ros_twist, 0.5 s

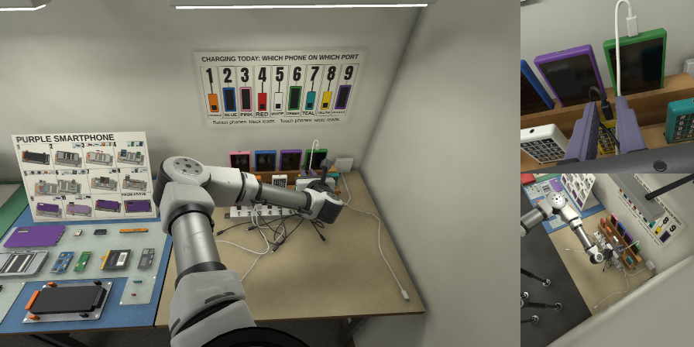R 845 -189 147, 94 1 -35, 1 -100 1, 19. Base. Head -3 44. Camera 251 -4 723, 72 -3 -69, -5 -100 0

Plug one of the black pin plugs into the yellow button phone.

twist: {linear: {x: -0.036, y: -0.002, z: 0.016}, angular: {x: 0.00, y: 0.03, z: 0.02}}
gripper: {position: 0.024}
cmd_vel: {linear: {x: 0.000, y: 0.000}, angular: {z: 0.000}}
head: {pan: 0.00, tilt: 0.00}
